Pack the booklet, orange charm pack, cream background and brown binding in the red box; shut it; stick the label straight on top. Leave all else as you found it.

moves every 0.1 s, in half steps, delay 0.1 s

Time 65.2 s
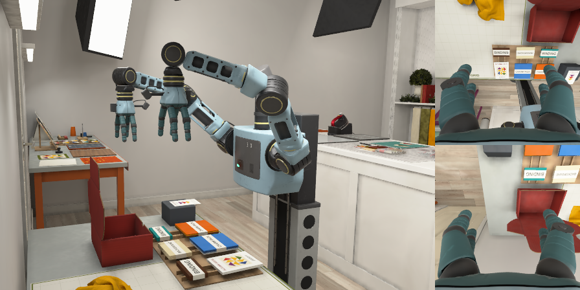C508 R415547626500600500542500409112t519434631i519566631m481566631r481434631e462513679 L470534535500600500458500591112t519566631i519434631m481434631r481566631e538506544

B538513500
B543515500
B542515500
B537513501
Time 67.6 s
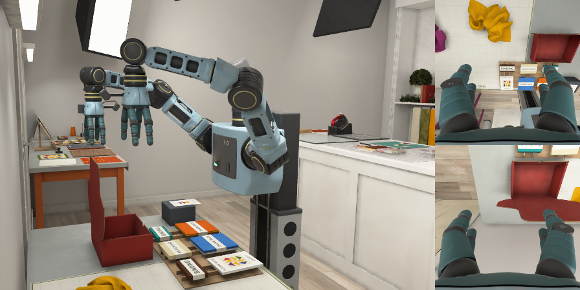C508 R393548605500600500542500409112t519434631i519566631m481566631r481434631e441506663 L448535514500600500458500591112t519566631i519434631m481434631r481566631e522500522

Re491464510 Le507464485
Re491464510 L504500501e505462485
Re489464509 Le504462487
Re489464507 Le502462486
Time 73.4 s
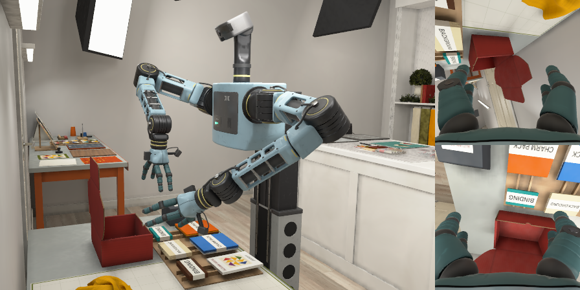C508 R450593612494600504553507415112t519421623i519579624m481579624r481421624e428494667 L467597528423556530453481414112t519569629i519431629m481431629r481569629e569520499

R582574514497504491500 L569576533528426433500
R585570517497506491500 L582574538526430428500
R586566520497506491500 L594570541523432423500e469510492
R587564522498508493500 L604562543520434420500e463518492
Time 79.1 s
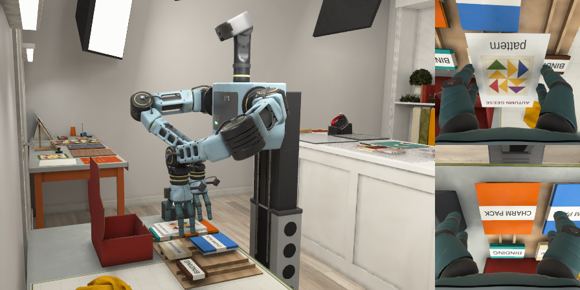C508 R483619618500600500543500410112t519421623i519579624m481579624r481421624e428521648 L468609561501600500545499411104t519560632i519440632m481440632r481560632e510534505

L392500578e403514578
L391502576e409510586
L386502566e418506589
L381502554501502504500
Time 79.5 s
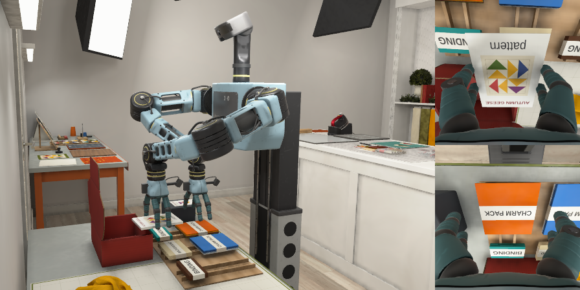C508 R483619619500600500543500410112t519421623i519579624m481579624r481421624e428521648 L445609576502600500545499411104t519560632i519440632m481440632r481560632e493536520

L381504535501504504500
L387504518501506504500
L410504504499506502500
L436504496
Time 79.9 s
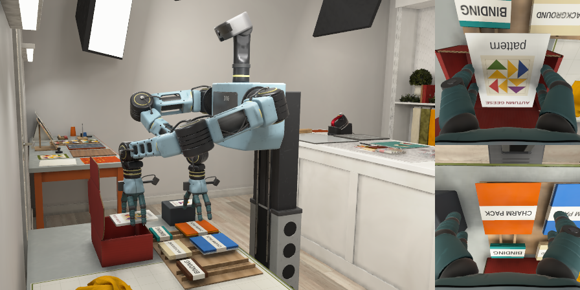C508 R483619619500600500543500410112t519421623i519579624m481579624r481421624e428521648 L425610581501600501543500410104t519560632i519440632m481440632r481560632e484537536

L466504493
L487502494499502504500
hold
hold
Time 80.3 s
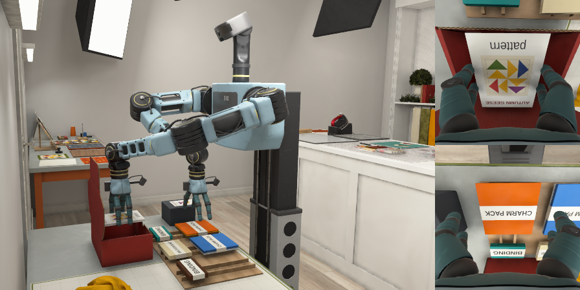C508 R483619619500600500543500410112t519421623i519579624m481579624r481421624e428521648 L420610581501600500542500409104t519560632i519440632m481440632r481560632e482537539

hold
hold
hold
L503498497
hold
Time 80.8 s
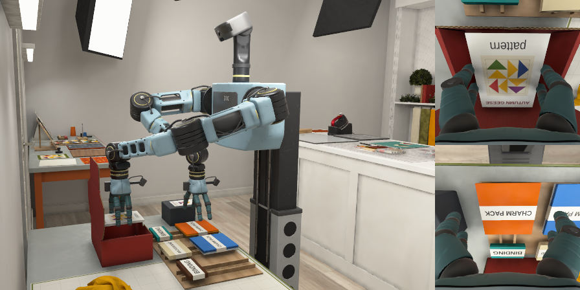C508 R483619619500600500543500410112t519421623i519579624m481579624r481421624e428521649 L420611580500600500542500409104t519560632i519440632m481440632r481560632e482537539

hold
hold
hold
L503524497
L502552494500502500500
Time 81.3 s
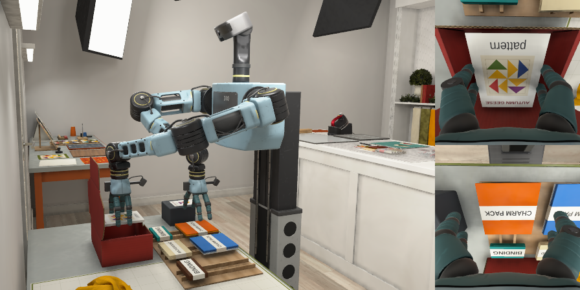C508 R483619619500600500543500410112t519421623i519579624m481579624r481421624e428521649 L420611580500600500542500409104t519560632i519440632m481440632r481560632e483537539

L501582496
L503598499
L503590499
L503572499
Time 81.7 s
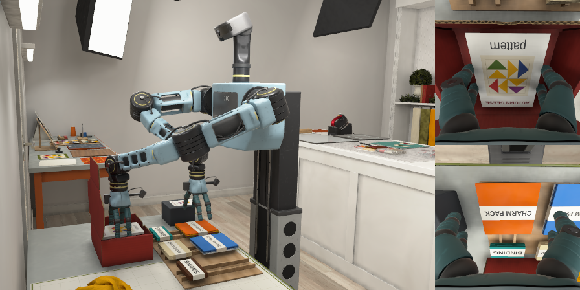C508 R483619619500600500543500410112t519421623i519579624m481579624r481421624e428521648 L420625579501600500541500409104t519560632i519440632m481440632r481560632e483545546

L499552497
L497538497t500495501i500509502m500509502r500491502
L499522497t500498501i500503501m500503501r500497501
Lt500501500i500499500m500499500r500501500
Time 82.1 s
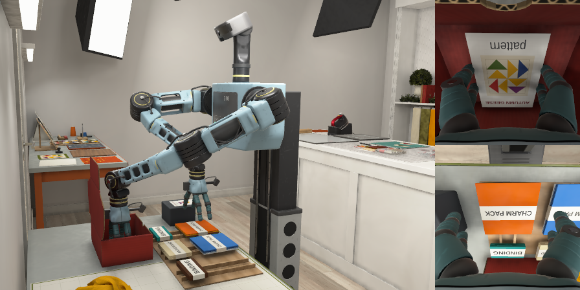C508 R483619619500600500543500410112t519421623i519579624m481579624r481421624e428521648 L420635579501600500541500409105t519561632i519440632m481440632r481561632e484548552

Lt500503500i500497500m500497500r500503500
L502498501t500504499i500495499m500495499r500504499
hold
hold
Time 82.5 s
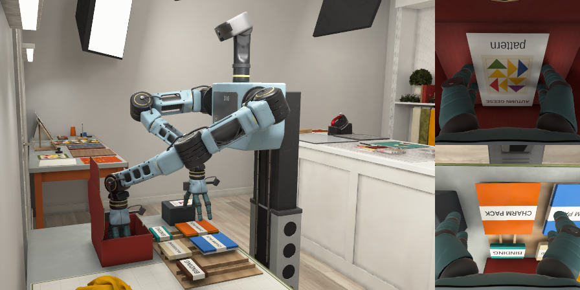C508 R483619619500600500543500410112t519421623i519579624m481579624r481421624e428521649 L420636579500600500541500409112t519564632i519436632m481436632r481564632e484548552

Lt500502499r500502499
Lt500502499i500498499m500498499r500503499
Lt500503499i500498499m500498499
Li500498499m500498499
Lm500498499r500502499
Li500499499
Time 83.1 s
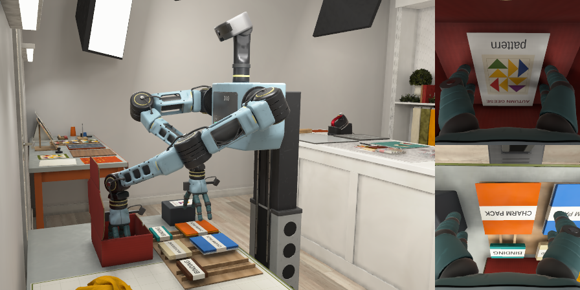C508 R483619619500600500543500410112t519421623i519579624m481579624r481421624e428521649 L419636579500600500541500409112t519568630i519432630m481432630r481568630e484548552

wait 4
L504498499
hold
hold
hold
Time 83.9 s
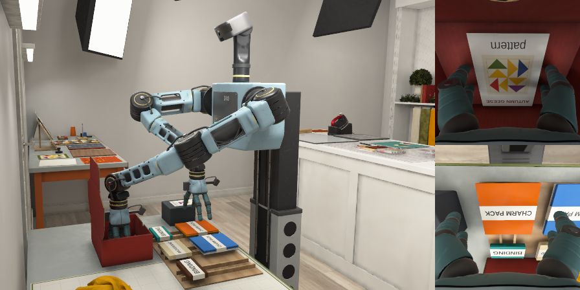C508 R483619619500600500543500410112t519421623i519579624m481579624r481421624e428521649 L420636579500600500541500409112t519568630i519432630m481432630r481569630e484548552

R502520501 L504474501e495484484
R502538501 L504446501
R504552501e505546504 L506412502
R504556499t500501501i500498501m500498501r500502501e505560516 L511390499t500506497i500494497m500494497r500505497
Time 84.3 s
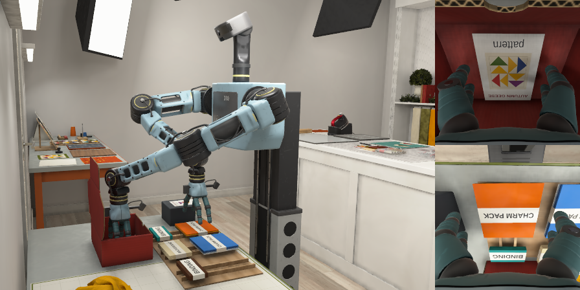C508 R483624619500600500543500410112t519421623i519579624m481579624r481421624e429525648 L420628579500600500541500409112t519568630i519432630m481432630r481569630e483544546

R504552499t500504502i500493504m500493504r500507504e506564527 L532390487t500507496i500493496m500493496r500507496
R502542501t500505503i500494504m500494504r500506504e506558532 L556408472t500506496
R502526501t500505503i500495503m500495503r500505503e503536524 L583444453501498498500
Rt500509506i500495503m500495503r500505503 L604474439501496498500i500498499
